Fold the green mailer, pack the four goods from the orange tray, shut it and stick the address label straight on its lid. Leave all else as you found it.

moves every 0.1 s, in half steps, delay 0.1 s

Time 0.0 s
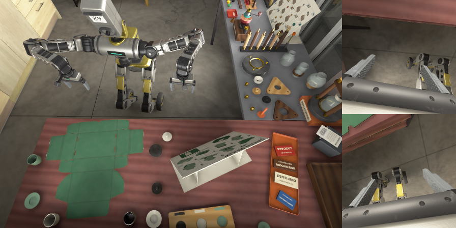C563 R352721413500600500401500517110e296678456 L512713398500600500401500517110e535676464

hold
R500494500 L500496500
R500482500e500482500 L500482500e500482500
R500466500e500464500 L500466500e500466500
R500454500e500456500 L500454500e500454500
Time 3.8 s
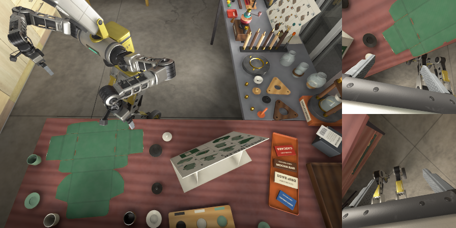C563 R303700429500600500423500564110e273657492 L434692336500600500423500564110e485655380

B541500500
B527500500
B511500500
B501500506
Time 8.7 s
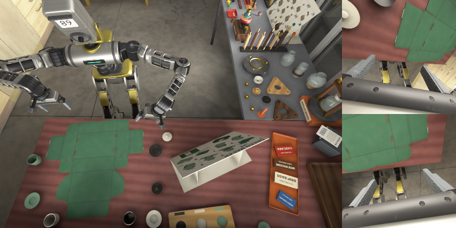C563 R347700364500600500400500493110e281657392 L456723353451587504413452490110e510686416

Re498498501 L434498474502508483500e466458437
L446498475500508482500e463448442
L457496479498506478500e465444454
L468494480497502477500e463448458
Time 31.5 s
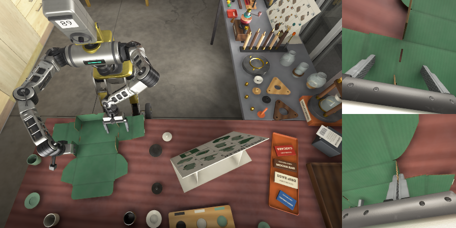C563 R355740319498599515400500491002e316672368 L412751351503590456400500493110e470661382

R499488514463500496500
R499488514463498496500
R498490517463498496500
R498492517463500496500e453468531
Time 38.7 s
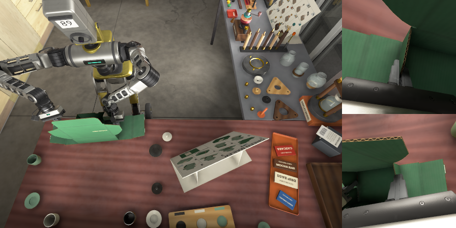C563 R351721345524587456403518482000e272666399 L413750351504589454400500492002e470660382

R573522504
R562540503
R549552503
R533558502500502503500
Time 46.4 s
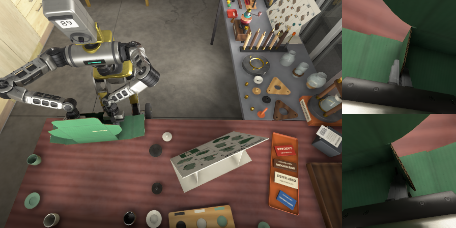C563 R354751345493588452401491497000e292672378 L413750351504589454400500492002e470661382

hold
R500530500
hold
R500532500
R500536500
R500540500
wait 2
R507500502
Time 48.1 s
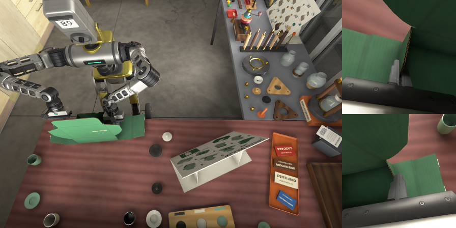C563 R341727347504588453400500493000e273666398 L413750351504589454400500492002e470661382

R405512488
R405514488
R407518488
R417534488
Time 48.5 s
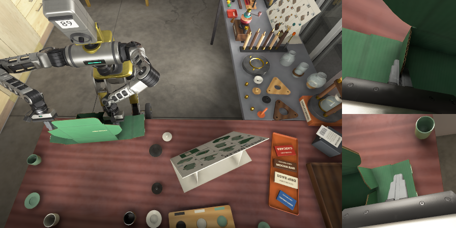C563 R322730345504588453400500493000e264673411 L413750351504589454400500492002e470661382

R434552489
R465574495
R494584499500498500500
R514556501501496494500
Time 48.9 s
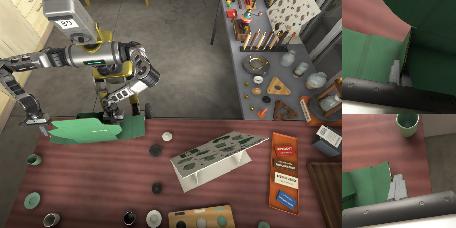C563 R311745343504588453400500492000e260681419 L413750351504589454400500492002e470661382

R521516501501494486500
R530484502502490480500
R542466501502488477500
R555450501502490483500
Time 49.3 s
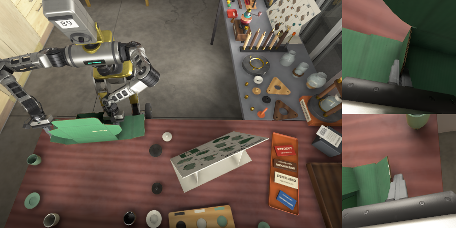C563 R316744344516588455402511487000e260681420 L413750351504589454400500492002e470661382

R565440504501494489500
R573438504
R579438505e521458449
R581442504
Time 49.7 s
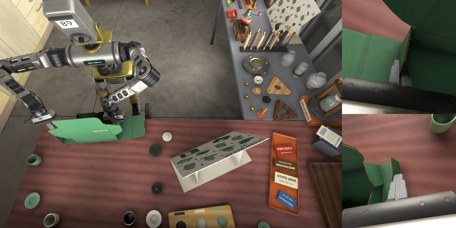C563 R333730345524587456403518483000e263675413 L413750351502589454400499492002e471661383

R581452504
R582466505
R585476506
R582498505
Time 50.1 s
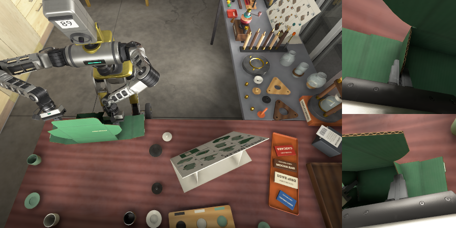C563 R351721346524587456403518483000e272666399 L413750351504589454400500492002e470661382

R573522504
R562540503e548494448
R549550503e546504455
R531558500500502503500e538512461
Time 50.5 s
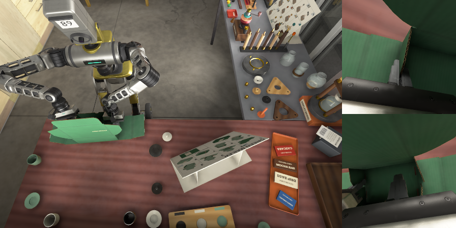C563 R364727347524587456403518483000e281664389 L413750351504589454400500492002e470661382

R516560500499504506500
R502556499499506511500
R489550499499508514500
R477542498498510520500
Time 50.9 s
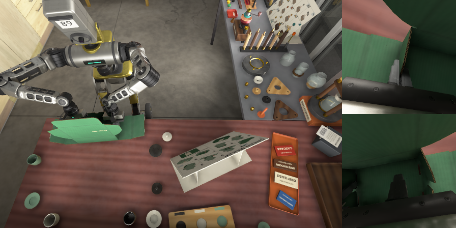C563 R366740348515588455401510488000e290668380 L413750351504589454400500492002e470661382

R471534496498510523500
R468524495499510521500
R469514497498510517500
R480506498
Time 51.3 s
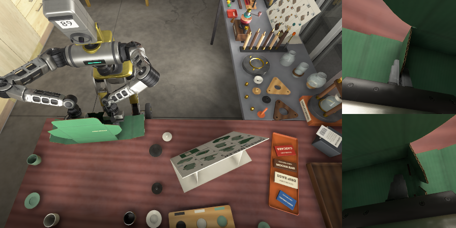C563 R360746347500588453400497494000e294669378 L413750351504589454400500492002e470661382

hold
R499500498501500502500
hold
hold
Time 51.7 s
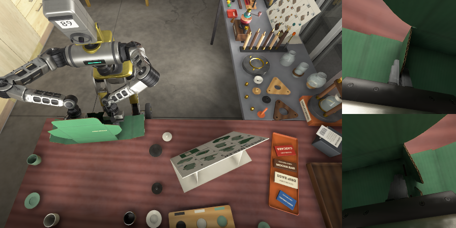C563 R359746347496588453400494496000e295669377 L413750351504589454400500492002e470661382

R498458501506500498500
R492418506512498495516
R468418508519498495500
R441442507525498495540
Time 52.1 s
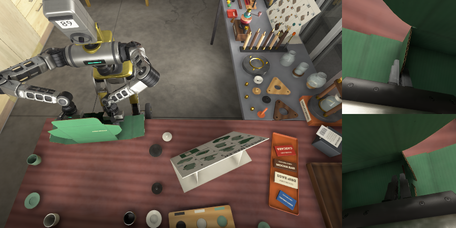C563 R356733348499592460400497494016e288663384 L413750351504589454400500492002e470661382

R419470505527498496534e431498564
R407494506526498497540
R407508504523500499538
R416518502520500502529
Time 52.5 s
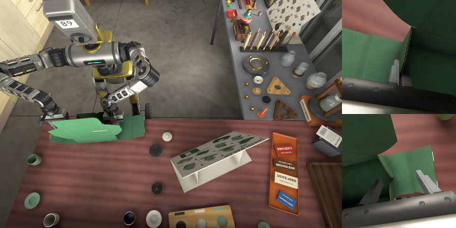C563 R337729350502598478400501493088e274665397 L413750351504589454400500492002e470661382

R434540502518500503500
R451566504518500503500
R475588505517500502500
R495592504514500501500e516520472
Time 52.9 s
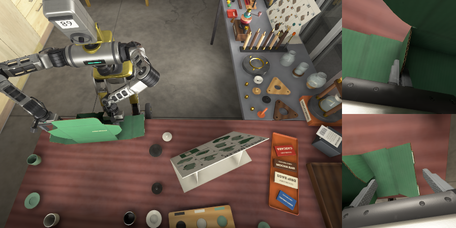C563 R326742351501600491400500493110e271672399 L413750351504589454400500492002e470661382

R513560503
R523518502
R533494502500500500500
R540488501
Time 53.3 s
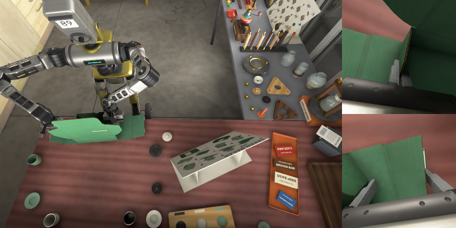C563 R330749351501600494400500493110e274672394 L413750351504589454400500492002e470660382

R542490501
R544494503500500500493
R533496502501500502500
R518494500501500504487
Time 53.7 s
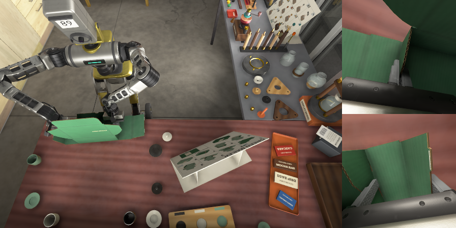C563 R338747352499600495400499493103e279671389 L413750351504589454400500492002e470660382

R514484499499500508500
R514478499499500511490
R517474499498500517490
R518470500498502520490e545466473
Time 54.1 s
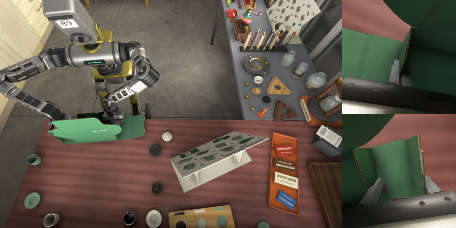C563 R341743352490599494401490493080e285667385 L413750351504589454400500492002e470661382

R520470499498502523490
R521474501499500521486
R516484500500500513500
R509496498500500503497
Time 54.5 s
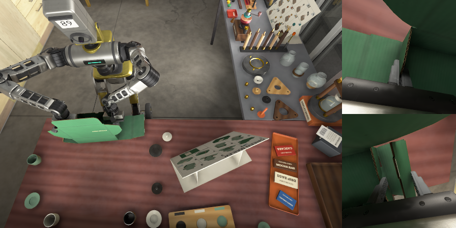C563 R345737352476597493403475494057e294661380 L413750351504589454400500492002e470660382

hold
hold
R537482498491498486519
R571462499483498473516
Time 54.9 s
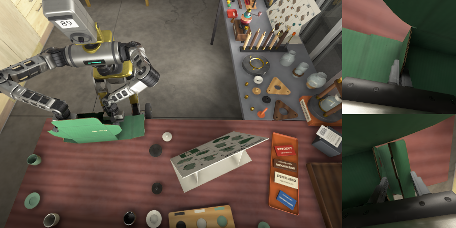C563 R348735352479597491403478495061e294660380 L413750351504589454400500492002e470661382

R574458496479496468500
R562464493479494465492
R555474494478494467500
R553486493476494471482
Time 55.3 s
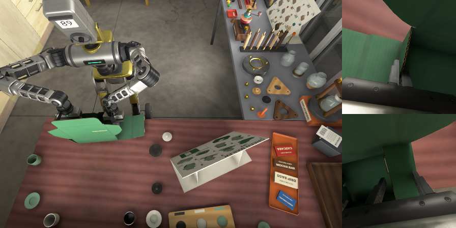C563 R362727352502597474400500493063e292659382 L413750351504589454400500492002e470661382

R551506489476492473500e496508501
R544526487474492478485
R527542488477494485500
R507552489485496491470
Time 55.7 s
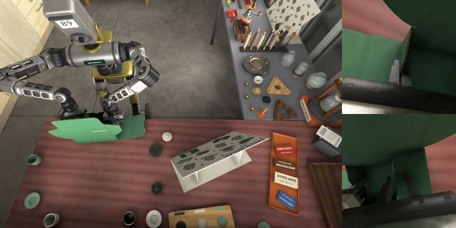C563 R371731350518589458402514486030e292663381 L413750351504589454400500492002e470661382

R481556487491502502500
R464556488497506513500
R461548488498510520500
R462538492498514523500
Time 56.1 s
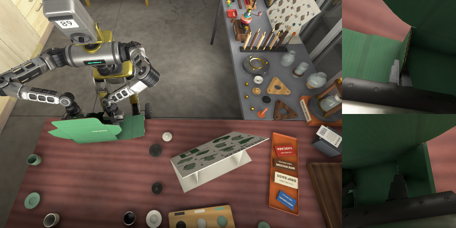C563 R365742348511588454401507489000e292668379 L413750351504589454400500492002e470661382

R464524494499512521500
R466514497500510518500
R479506496
hold
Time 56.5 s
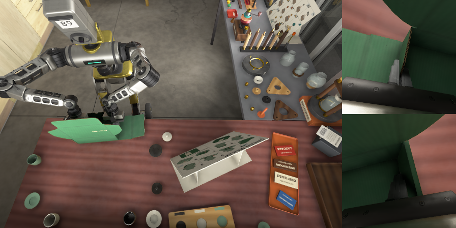C563 R359746347497588453400495496000e295668377 L413750351504589454400500492002e470661382

hold
R499500498
R496500498500500503500
R486504499499502506500
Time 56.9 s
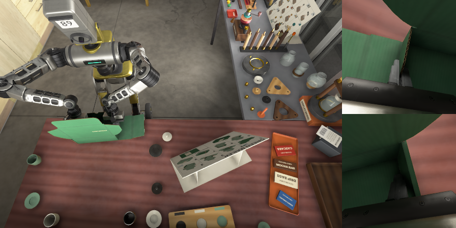C563 R359746347497588453400494497000e295668377 L413750351503589454400500492002e470661382

R475506497499504506500
R475506497
R479504496501502504500
R486508499
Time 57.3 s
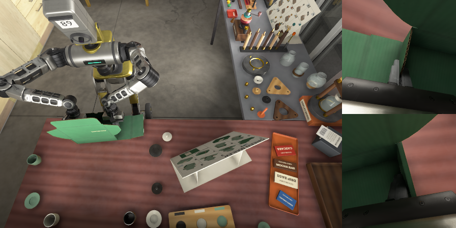C563 R355746347494588452400492498000e293668378 L412750351503589454400500493002e470661382

R489514499
R492524499e505506496
R492536499
R492542499
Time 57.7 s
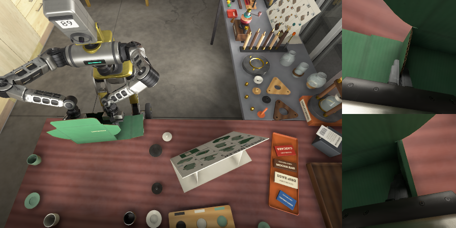C563 R356749347493588452400491498000e295669377 L412750351503589454400500493002e470661382

R490544500
R490544500
hold
R490540498499502498500
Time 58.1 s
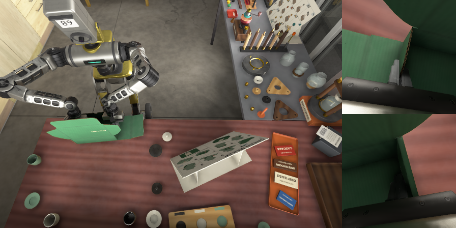C563 R355750347493588454401490497000e295669377 L412750351503589454400500493002e469661382

hold
hold
R495504497
R499476496
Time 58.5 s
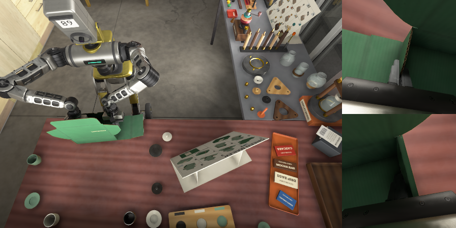C563 R355750347492589455401490497000e295669377 L412750351503589454400500493002e469661382

R501472494
hold
hold
hold
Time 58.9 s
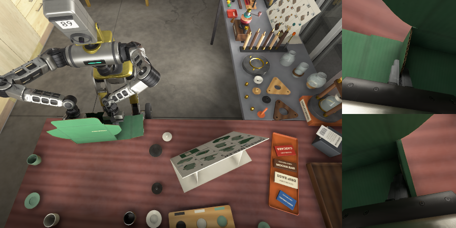C563 R356746347493588453400491498000e294668378 L412750351501589454400498493002e471661383

R492502499
R486506499
R482506497
R482504497
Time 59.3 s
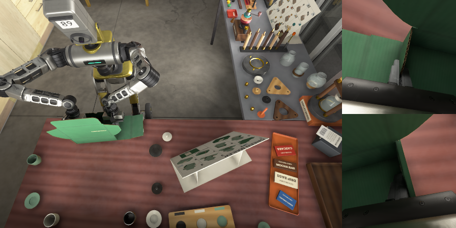C563 R355747347494588453400492497000e293668378 L411750351502589454400499493002e470661382

R485506497
R489512499
R489522499
R490530500
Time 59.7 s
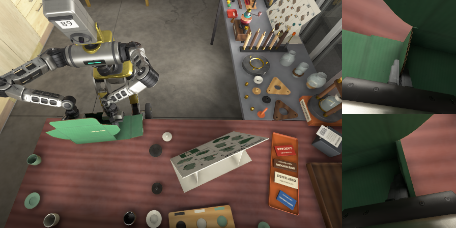C563 R354747347494588452400492497000e292669379 L411750351503589454400500494002e469661382

R489540499
R487544500
R487542500
hold
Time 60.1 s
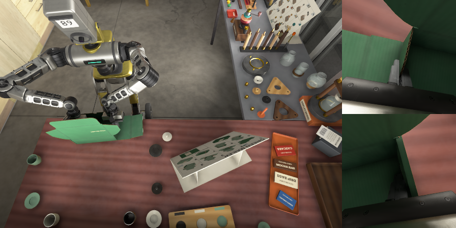C563 R354750347493588453401490497000e294670378 L411750351503589454400500494002e469661382

hold
hold
R492530496 L513500500500498500532
R495524497 L511484501
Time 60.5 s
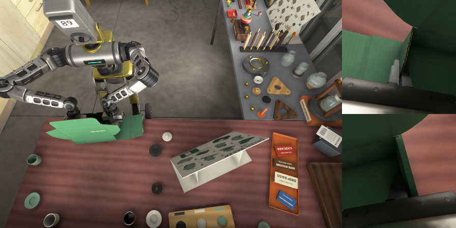C563 R354750347492589455401490497000e294670378 L411750351503589454400500494002e469661382

R495522497 L508450504507496499500
L495420507514498501505
L499414508520500502500e524448535
L516424510523500502515e533460537
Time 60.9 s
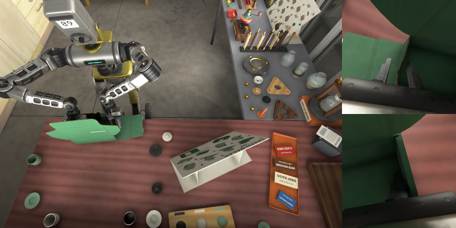C563 R354750347492589455401490497000e294670378 L412738353503592460400500492038e472655386

L544454513523500502500e553486539
L573490513523500502532e569510539
L584520514523500502500e569526537
L580538515521498501527e559532531
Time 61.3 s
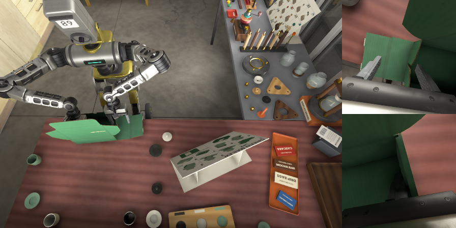C563 R354750347492589455401490497000e294670378 L426731356501598478400499492085e487652396

L568552514521500501500e543536521
L554564510520500499500
L529578507516500500500e516552492
L508582504511500501500e505558481
